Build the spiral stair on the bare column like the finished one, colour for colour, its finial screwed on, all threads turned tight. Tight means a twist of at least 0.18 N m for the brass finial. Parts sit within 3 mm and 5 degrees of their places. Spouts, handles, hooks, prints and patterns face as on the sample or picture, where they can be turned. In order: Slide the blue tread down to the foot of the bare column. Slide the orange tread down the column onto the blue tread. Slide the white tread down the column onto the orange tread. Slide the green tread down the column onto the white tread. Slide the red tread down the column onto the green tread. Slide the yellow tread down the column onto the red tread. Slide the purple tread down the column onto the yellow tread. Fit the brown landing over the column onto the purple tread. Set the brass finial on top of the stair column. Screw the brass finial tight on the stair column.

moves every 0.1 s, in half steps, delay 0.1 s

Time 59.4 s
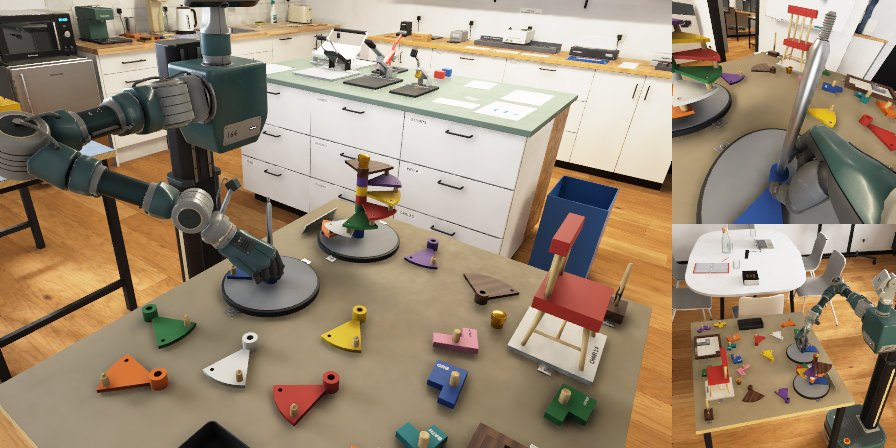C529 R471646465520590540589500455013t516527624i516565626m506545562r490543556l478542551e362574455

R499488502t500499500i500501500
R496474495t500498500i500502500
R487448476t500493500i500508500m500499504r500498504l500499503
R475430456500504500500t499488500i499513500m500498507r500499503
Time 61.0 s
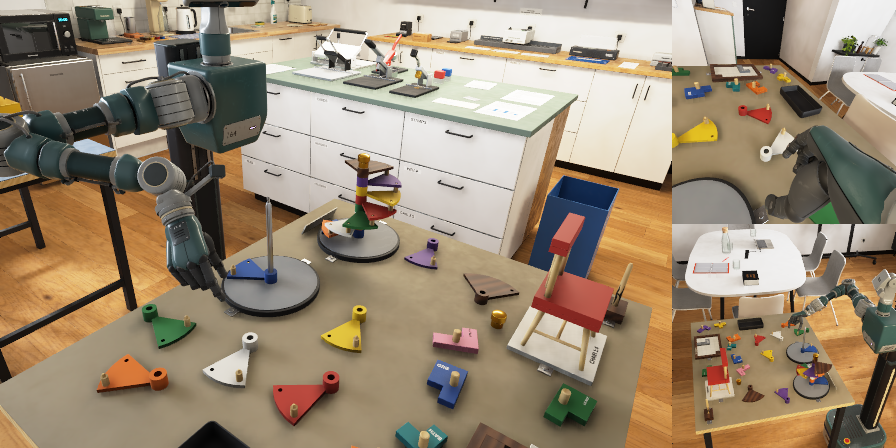C529 R451630429543590502504501400036t515512624i515582626m506543574r490540566l479539560e348578466

R473500454500564500500
R473500454500562500500
R475500456499562502500
R475498456500564503500
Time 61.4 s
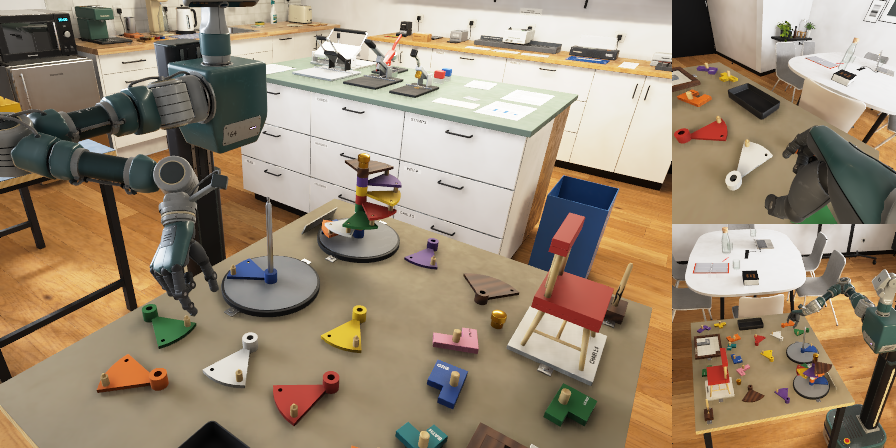C529 R445630418540590483460501408036t515512624i515582626m506543574r490540566l479539560e355575459

R475498456502564501500
R475498456500564500500
R475500456500562500500
R477500457500562500500
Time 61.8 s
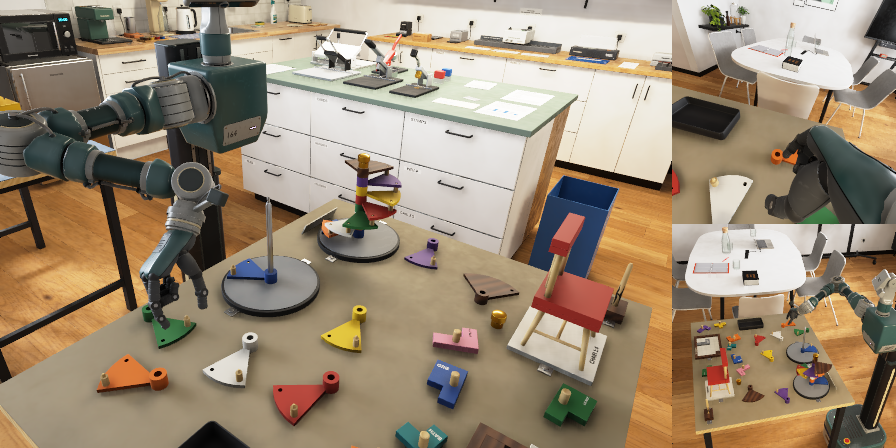C529 R440630408529590468424501435036t515512624i515582626m506543574r490540566l479539560e367572452

R477506459500562500500
R481512465500562503500e567476474
R485518470500562503500e572476475
R490522476500564500500e572486477
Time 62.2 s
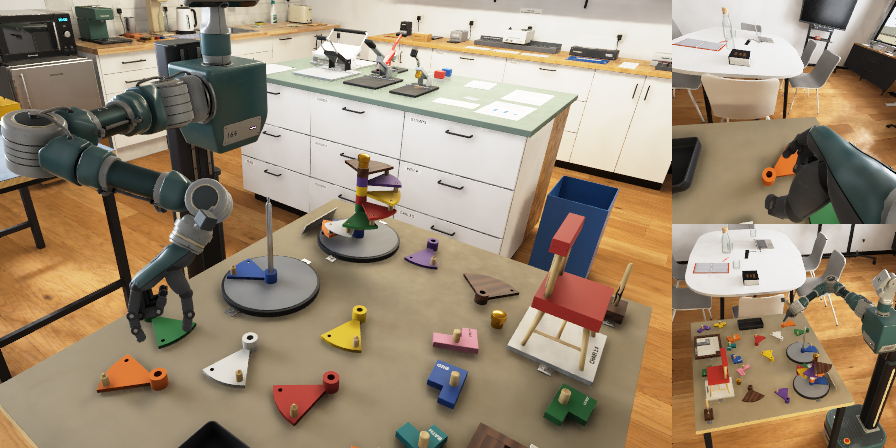C529 R435632399511591460403501474036t515512624i515582626m506543574r490540566l479539560e380568447

R492532484500562500500e573504480
R495536489500558500500e573504483
R499532494500544500500e556502490
R500522500500528500500
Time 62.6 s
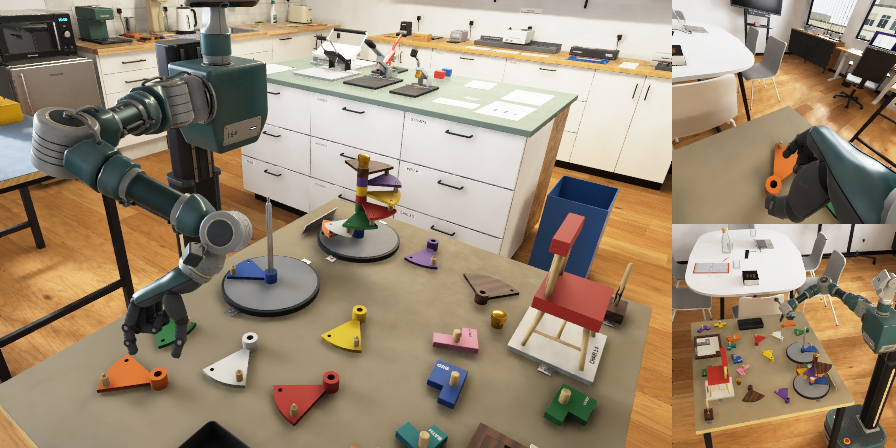C529 R433639395493591459401500517036t515512624i515582626m506543574r490540566l479539560e394568443

R498510503500514500500
hold
hold
R500498503
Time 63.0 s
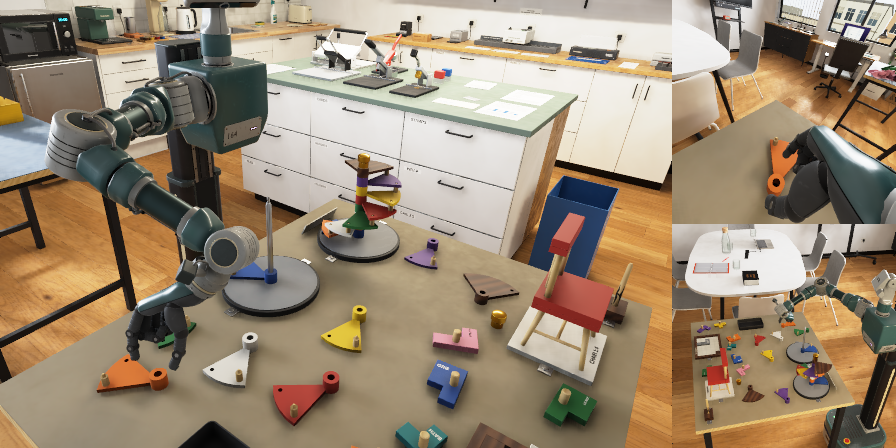C529 R433642395489591460403500526036t515512624i515582626m506543574r490540566l479539560e396569443

R500502503t500503500i500498500
R502516501t500505500i500496500
R503530502
R503538502t500504500i500495500
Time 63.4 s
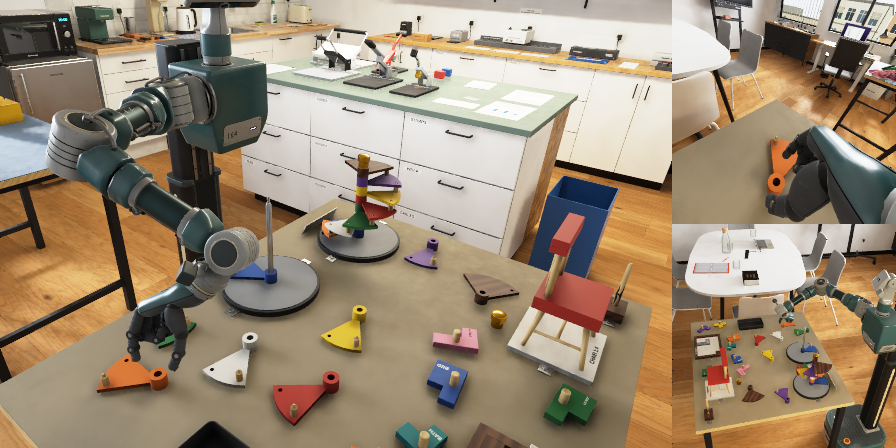C529 R433643395490591460403500526032t515514624i515580626m506543574r490540566l479539560e396569443

R502538504t500504500i500494500
R500524503i500494500
Rt500504500i500493500
Rt500504500i500493500
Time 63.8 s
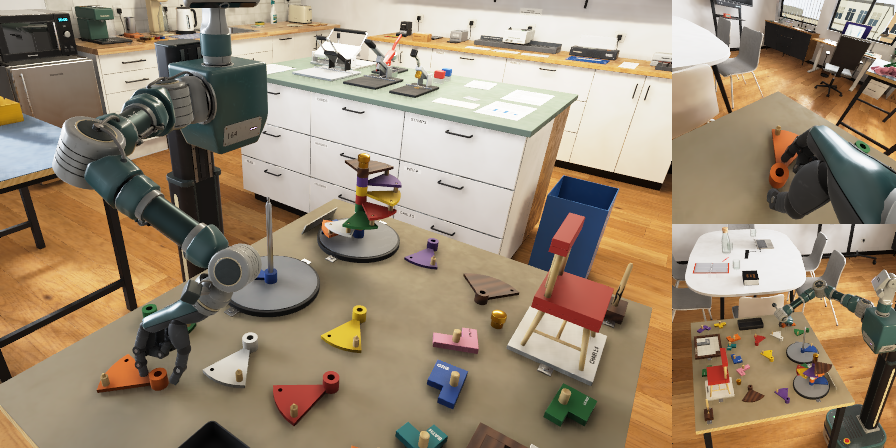C529 R433651395489591460403500526024t515519624i515573626m506543574r490540566l479539560e399572443

Rt500504500i500493500
R498498503t500504500i500493500
Rt500504500i501493500
Rt500505500i500498499
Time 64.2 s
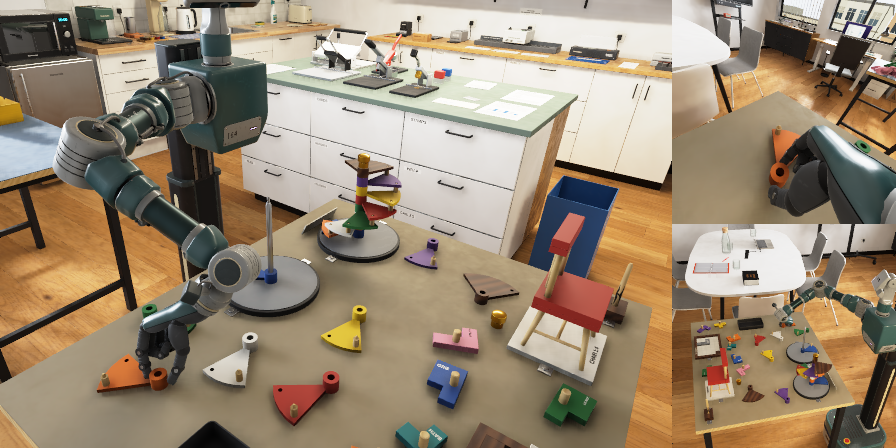C529 R433650395490591460403500526015t515524625i515565626m506543574r490540566l479539560e399572443

Rt500501500i501496499
Rt501515496i503482494m500500498r500500499l500500499
Rt502529490i505469487m500500497r500500497l501500497
Rt504539483i507462480m500500497
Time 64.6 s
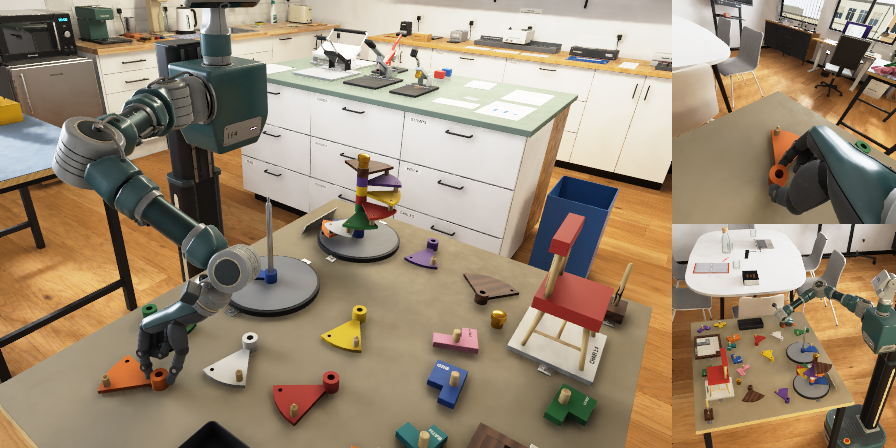C529 R433651395490591460403500526011t515526624i517561626m506543573r490540565l479539558e399572443

Rm500500497r500500497l501501497
Rm500500497r500500497
Rm500500497l500500498
R500494503t506538483i508462479m500500497r500500497l500500498
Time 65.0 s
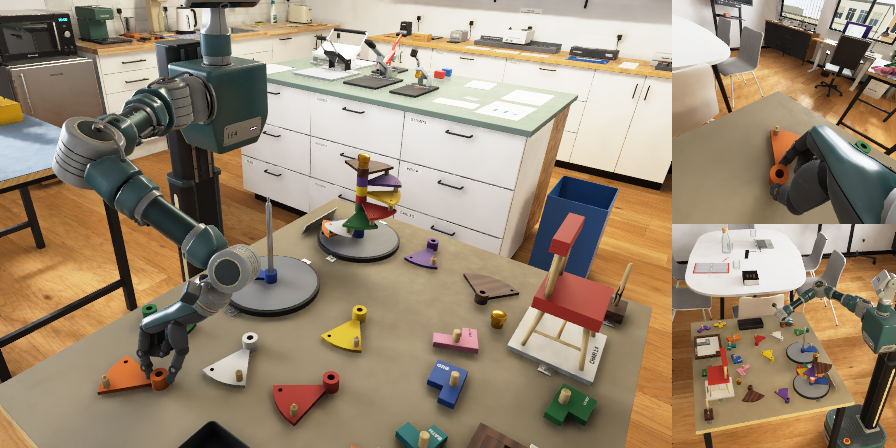C529 R433650395490591460403500526010t514527624i516562626m506544569r490540561l479540555e399572443

R500476503
R503454507m500500497r500501497l500501498
R510424527500496500500
R523402551500492500500m500500497r500501498l500501498
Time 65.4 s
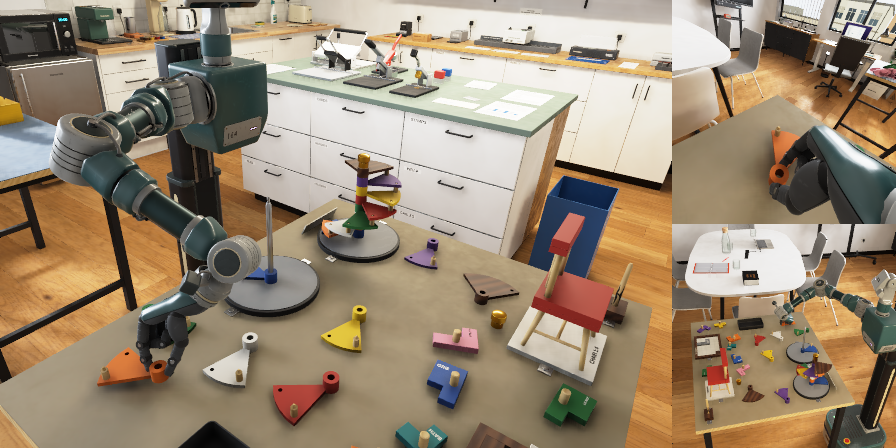C529 R434642396490591460403500525010t515527624i515562626m507544566r490541558l478541553e396569443

R536396574500488500500
R544402587500486500500e495464504
R548408592500486500500m500501499r499501499l500501499e513436506
R549410593500486500500e526412511
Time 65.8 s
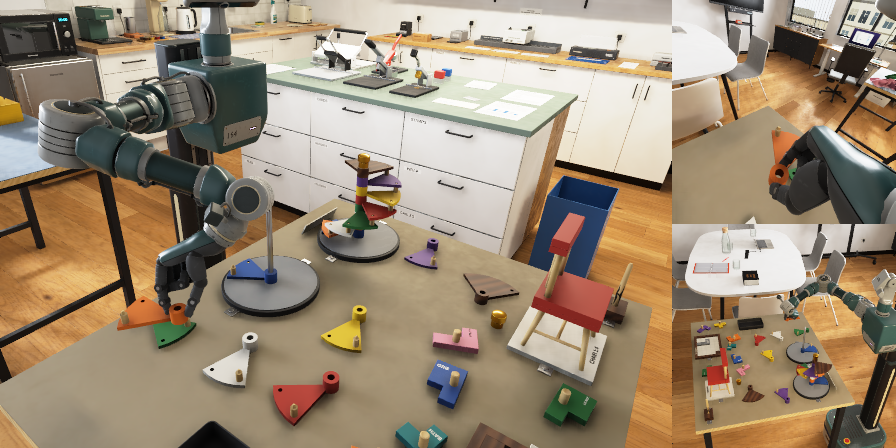C529 R442622413495591459401501515010t516527624i515562626m507544564r490541557l478541551e394560444

R548410595499486502500e535404517
R545410596500486503500e537404524
R545412596502486501500e541404532
R548414595502486501500e545408537
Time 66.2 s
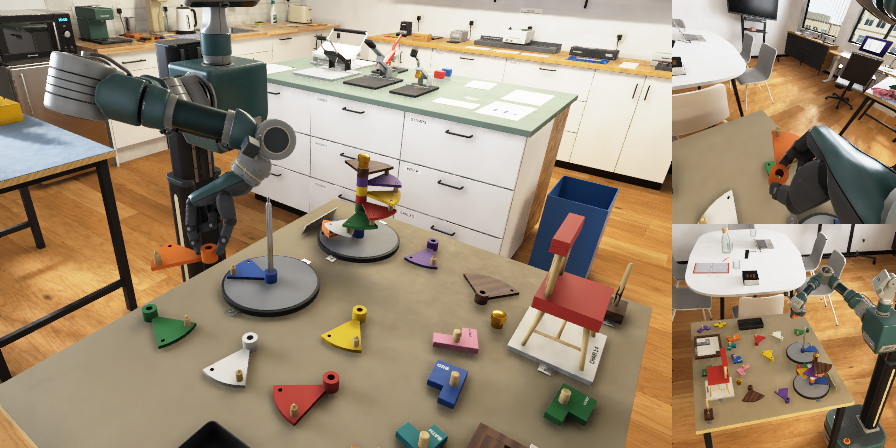C529 R452604431498591458400500504011t516527624i515562626m507545563r490542556l478542551e401540449

R552424603500486500500e552422537
R555442610500486500500e561436535
R559470615502486501500e572452534
R558492612502486501500e583466532
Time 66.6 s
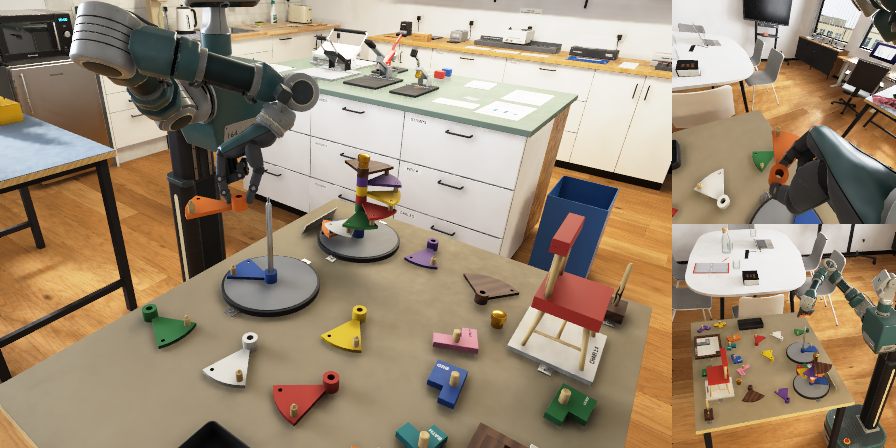C529 R462591453502591458400500494011t516527624i515562626m507545563r490542556l478542551e414526457

R548506592502490501500e570480525
R531510564501492498500e549490517
R514508532
R505502513
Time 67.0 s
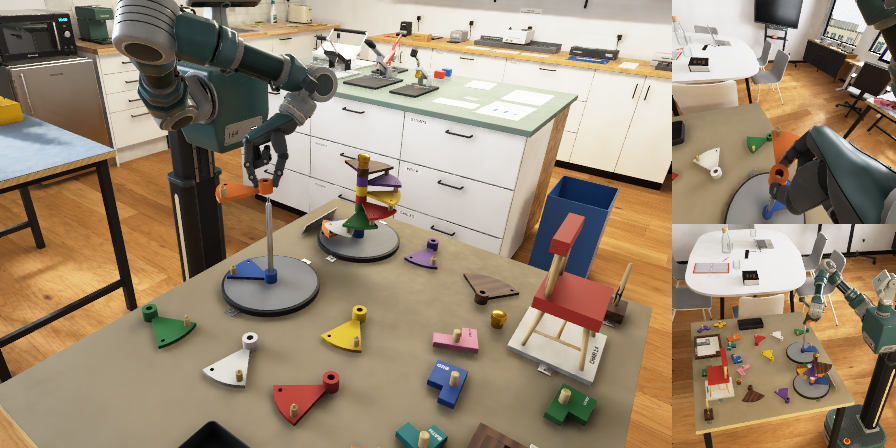C529 R469593466505590458401499488011t516527624i515562626m507545563r490542556l478542551e424523461

R501500506
R499500504502500501500
R500500503
R500506503500496500500
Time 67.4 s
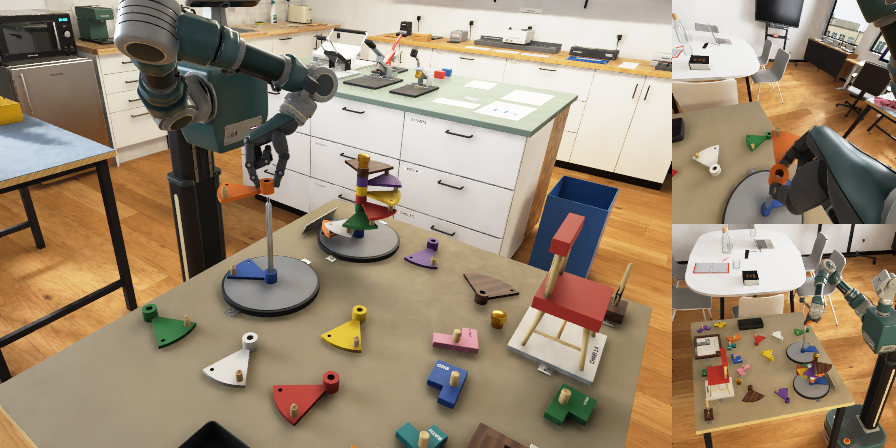C529 R469593466504591459401499488011t516527624i515562626m507545563r490542556l478542551e425523461

R502514504498490499500
R500524503
R500534503
R500542503
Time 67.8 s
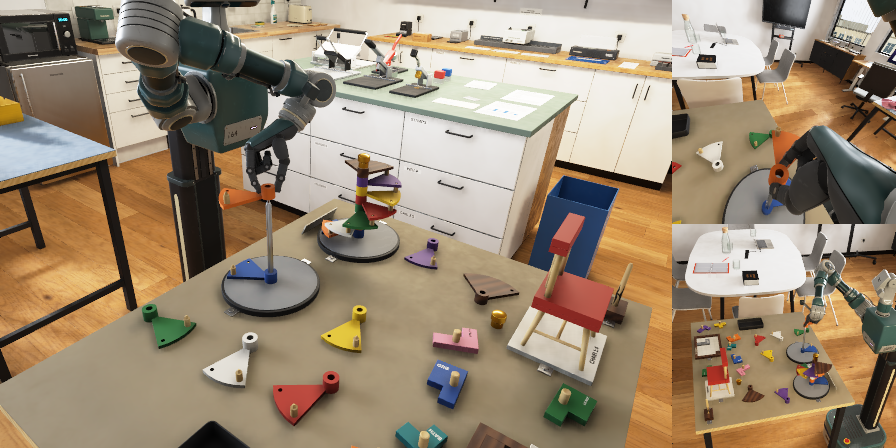C529 R470598466507591458401500484011t516527624i515562626m507545563r490542556l478542551e426525460

R500550503
R499566504
R499582504e532536489
R499592504e537542489
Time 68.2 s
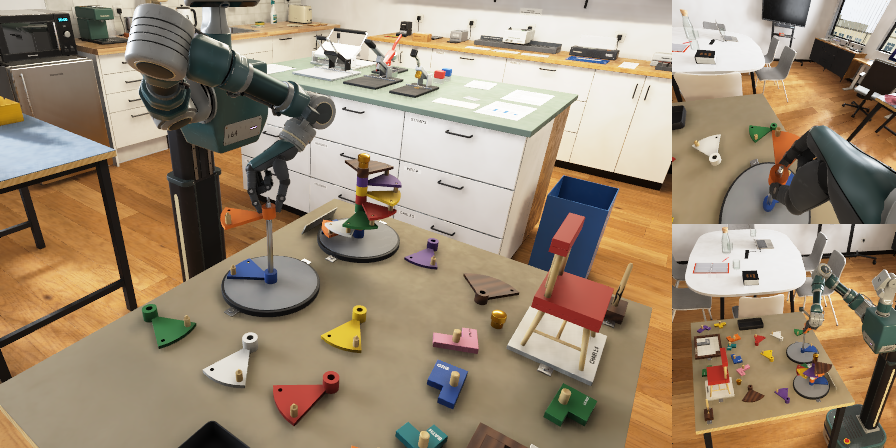C529 R470612466506591458401499484011t516527624i515562626m507545563r490542556l478542551e432531458

R498594503e537546489
R499594502e537552489
R499590502e534554490
R499572504e530542496
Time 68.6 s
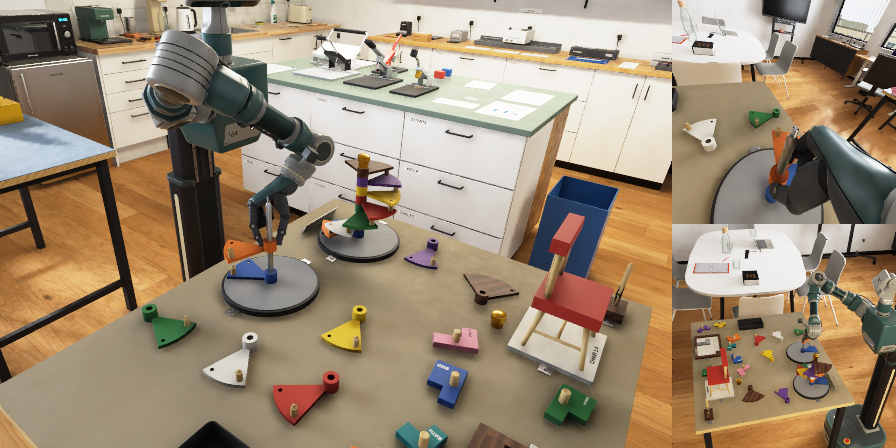C529 R470631466506591458401499484011t516527624i515562626m507545563r490542556l478542551e440541456

R499550504e520530497
R500524503
hold
hold
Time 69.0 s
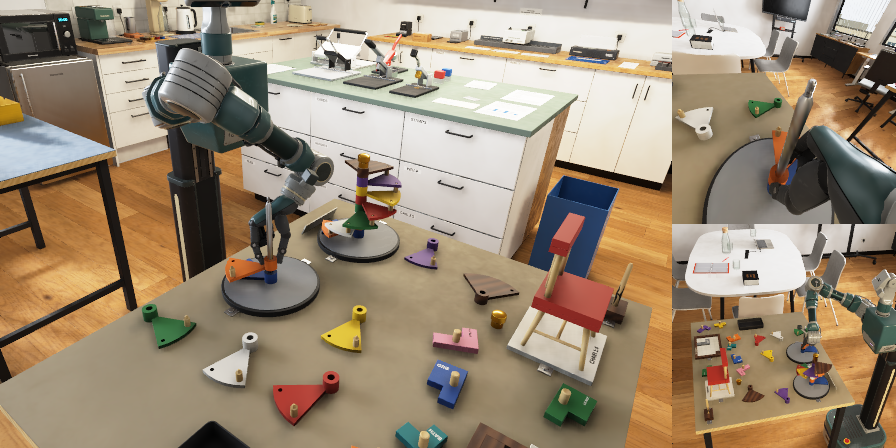C529 R470638466506591458401500484011t516527624i515562626m507545563r490542556l478542551e443546455

hold
R498504503500498500500
R498510503500496500500
R500512503
R500510503
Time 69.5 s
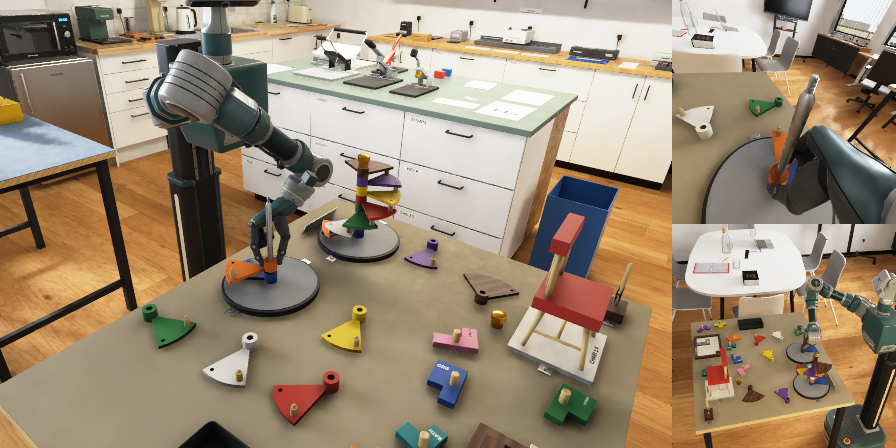C529 R470640466507591459402500482011t516527624i515562626m507545563r490542556l478542551e443547455

hold
hold
hold
Rt502528490i505472488r500501500
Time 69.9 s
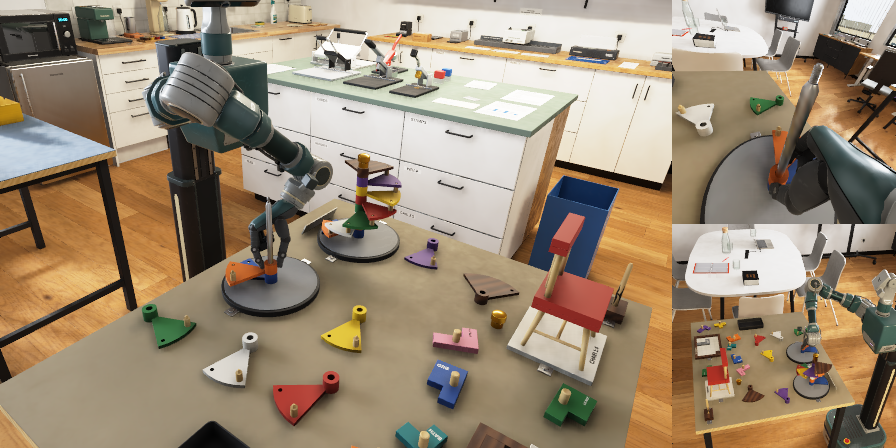C529 R470641467507591459402500482011t516527624i515562626m507545563r490542556l478542551e444547455

R499498502t500508498i501491498
Rt500499500i500501500r500499500
R500494503t500499500i499501500r500499500
R500484507t501499500i500501500
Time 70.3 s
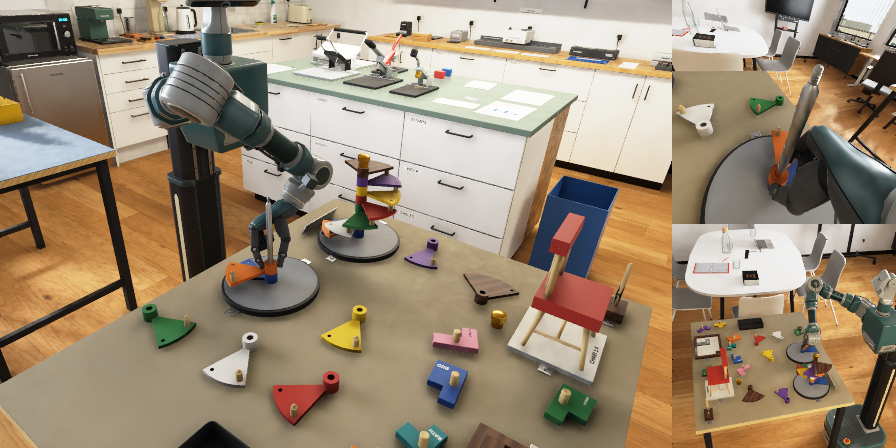C529 R470641466507591459402500482014t515525625i515563626m507545563r490542556l478542551e443547455

R498470513t501499500i500502500
R493444537t500495499i500506499m500500502r500500502l500499501
R490418556t500491500i500512499l500498504
R489392546500504500500t499488500i500515500m500499507r500499506l501497504
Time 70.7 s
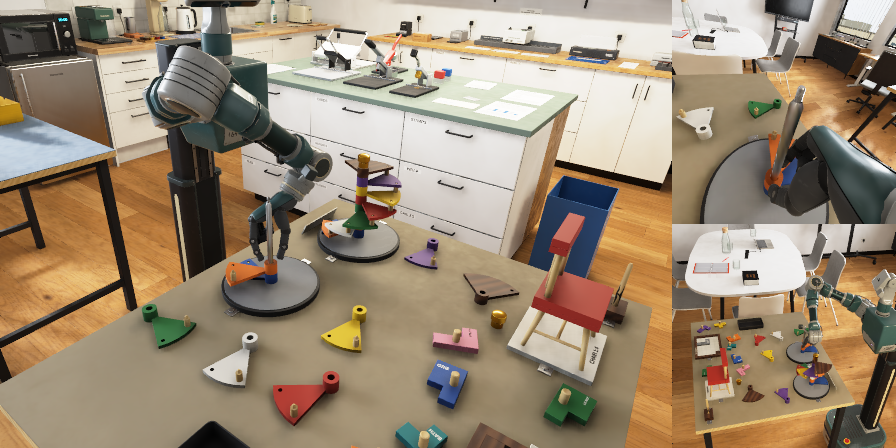C529 R469632471507591459402500482020t516522624i515568625m507545564r490541557l478541551e442540457

R491376516500506500500m500498508r500499504l501499505e448428515
R494372481500510500500i500506500m500499507
R497378456499510502500t500499500r500500502l500500503
R499410421499514502500m499501502r500500502
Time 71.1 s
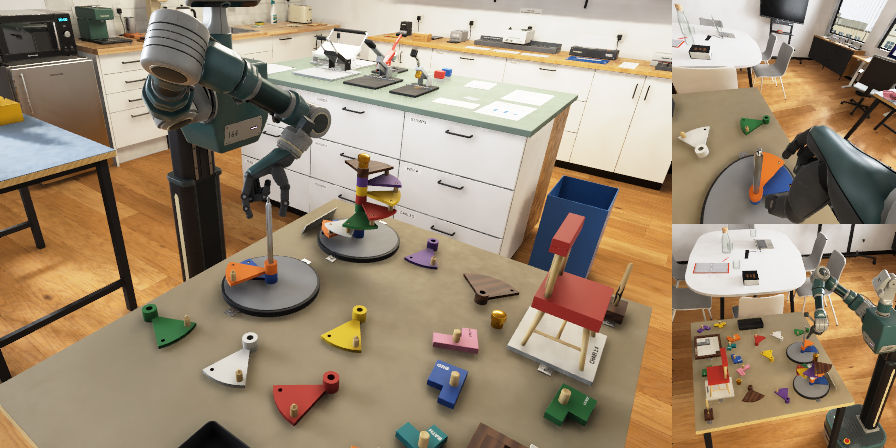C529 R467608472506591458401500487035t515511624i515581626m507543573r490540562l478540557e429528459

R501452395500514500500r500500502
R498508381500514500500m500500501r500500502l501500501
R497548383499512502500r500500502l501500501
R497572386497512500500r500500502e494548474
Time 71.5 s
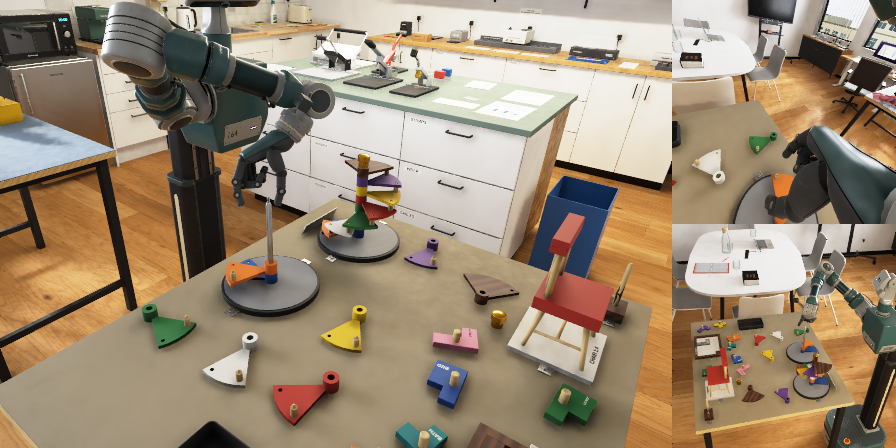C529 R467601451502591459400500496036t515512624i515582625m506544574r490540564l478539559e420533454

R497582390497510500500e503548478
R495590396497510500500
R495598406497510500500
R497610424498510499500e522578476
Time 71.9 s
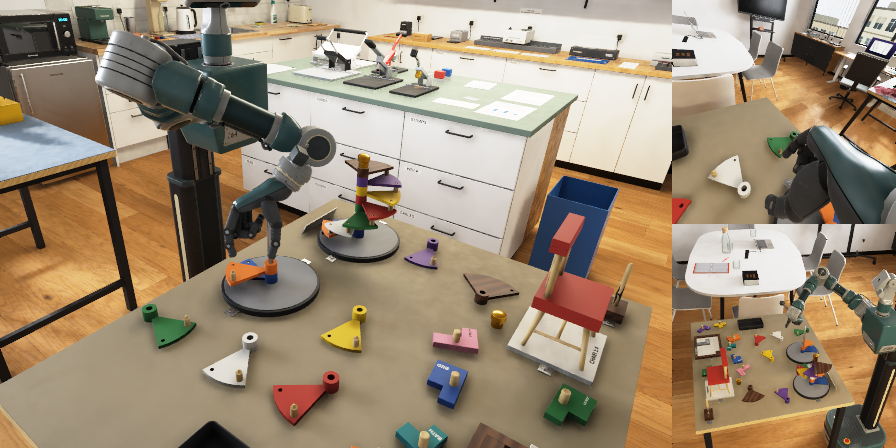C529 R467618429498591459400500504036t515512624i515582625m506543574r490540566l479539559e422543449

R498614444498510499500e523588477
R496596468e517578483
R498568486498504499500e512560489
R497536498e505538493
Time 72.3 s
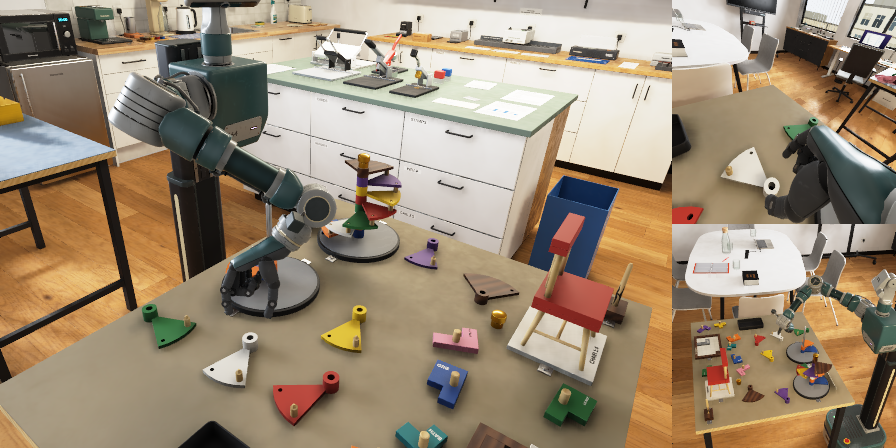C529 R467639418496591459400500510036t515512624i515582625m506543574r490540566l479539559e425558446

hold
hold
hold
R500516503t500503500i500497500
